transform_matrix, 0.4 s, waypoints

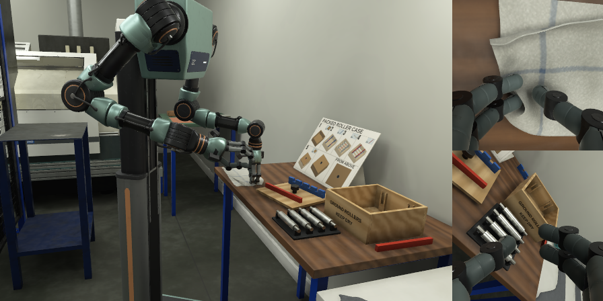R 328 -149 224, 84 41 -36, 51 -34 79, 22, tips 0 -20 145, 12 19 146, -12 19 146. L 299 266 21, -2 5 -100, -44 90 5, 8, tips 0 13 145, 12 -13 146, -12 -13 146. Base. Camera 476 -1208 525, -19 95 -24, 98 21 3
right matrix: -0.204 0.507 0.837 0.328 0.847 -0.337 0.411 -0.149 0.491 0.793 -0.360 0.224; gripper: 0.022; thumb: 0.000 -0.020 0.145; index: 0.012 0.019 0.146; middle: -0.012 0.019 0.146
left matrix: -0.897 -0.442 -0.025 0.299 -0.443 0.895 0.047 0.266 0.002 0.053 -0.999 0.021; gripper: 0.008; thumb: 0.000 0.013 0.145; index: 0.012 -0.013 0.146; middle: -0.012 -0.013 0.146
base: 0.000 0.000 0.000

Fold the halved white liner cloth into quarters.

right matrix: -0.204 0.507 0.837 0.328 0.847 -0.338 0.411 -0.149 0.491 0.793 -0.361 0.224; thumb: 0.000 -0.021 0.145
left matrix: -0.897 -0.442 -0.025 0.304 -0.443 0.895 0.047 0.256 0.001 0.053 -0.999 0.024; gripper: 0.033; thumb: 0.000 0.024 0.145; index: 0.012 -0.023 0.147; middle: -0.012 -0.025 0.146
